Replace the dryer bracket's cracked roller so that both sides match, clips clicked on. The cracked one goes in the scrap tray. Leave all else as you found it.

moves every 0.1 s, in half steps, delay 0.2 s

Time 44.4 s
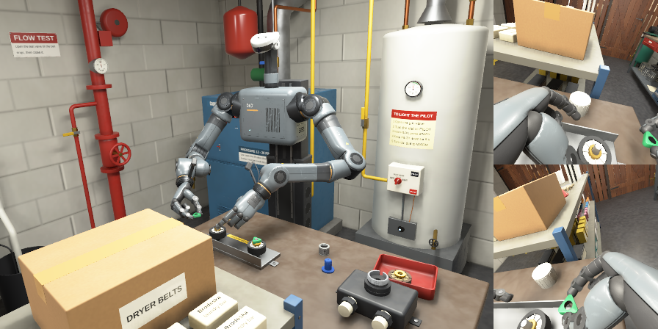C517 R447630532561560448426517435011t516526623i525562625m506545563r486543556e435610663 L478629516435571528531491595043t517495624i527413625m506456575r487459566e595604571

Lt500511500i501488500
Lt500516499i501485499
Rt502507499 Lt500514498i501488498
hold
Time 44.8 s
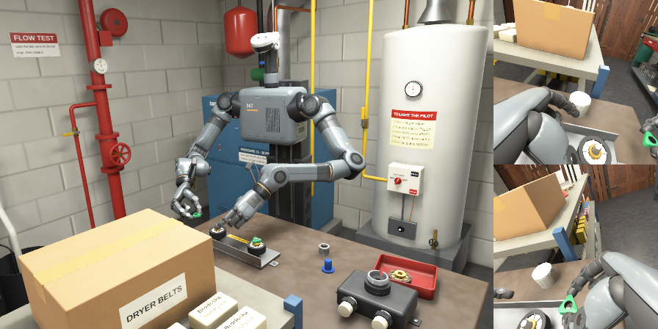C517 R447630532561560448426517435011t516526623i525562625m506545563r486543556e435610663 L477630516435571528531491595051t517499624i528407625m506456575r487459566e595604571

hold
hold
hold
L519492492500496497500
L541484480499492493500
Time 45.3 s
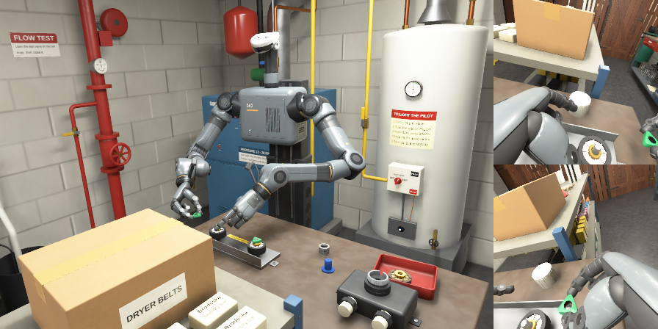C517 R447630532561560448426517435011t517526623i525562625m506545563r486543556e435610663 L477630516435571528531491595071t517513622i529395624m506456575r487459566e595604571

L563478467500488487500
L577476458500484484500t500498501i499508502e541466493
L580482459500484484500t500492502i499513502e542466495
L574490461500484487500t500488502i499515499e537470498
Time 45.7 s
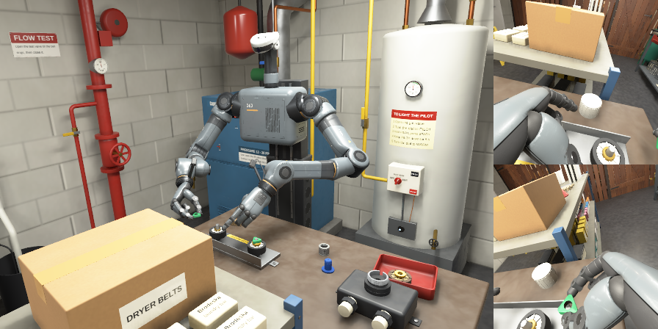C517 R447630532561560448426517435011t517526623i525562625m506545563r486543556e435610663 L483628513437573525527490596071t517513622i529395623m506456575r487459566e599601571

L574494461499486486500t500487501i499511495e531474501
L574498461500486484500i499510489e530474502
L574500461500486484500i499511486
L573500459500486487500t500497495i499511489
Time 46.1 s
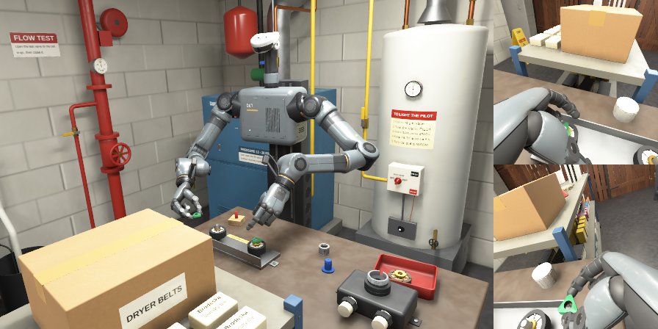C517 R447630532561560448426517435011t517526623i525562625m506545563r486543556e435610663 L502624503443580517512488599051t517502625i527412623m506456575r487459566e607594570

L573498459500486487500t500492490i500506495
L572498462500486484500t500488485
L572500462500484484500t500490488i500503500
L572500462499486486500t500491493
